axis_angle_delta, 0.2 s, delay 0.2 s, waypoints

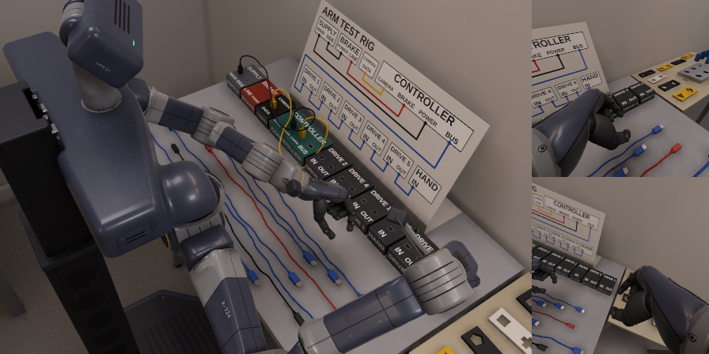R 386 -491 313, 1 34 -94, 100 1 1, 15, tips 15 26 125, 15 68 125, 7 43 74, -10 40 66, -21 39 59. L 404 -253 146, 3 -52 -85, -97 18 -15, 15, tips 15 -26 124, 15 -68 125, 6 -43 74, -10 -40 66, -22 -39 59. Base. Camera -115 -774 1117, 35 57 -74, 85 -53 0

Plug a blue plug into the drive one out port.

right position: 0.0 0.0 0.0; rotation: 0.28 -0.72 0.64 0.6; gripper: 1.6; thumb: 0.0 0.0 0.0; index: 0.0 0.0 0.0; middle: -0.1 0.0 -0.1; ring: 0.0 0.0 0.0; little: 0.0 0.0 -0.1
left position: -0.1 -5.8 -5.0; rotation: -0.60 0.59 0.54 12.3; gripper: 1.4; thumb: 0.0 0.0 0.0; index: 0.0 0.1 0.0; middle: 0.0 0.0 0.0; ring: 0.0 -0.1 -0.1; little: 0.0 0.0 0.0
base: 0.0 0.0 0.0
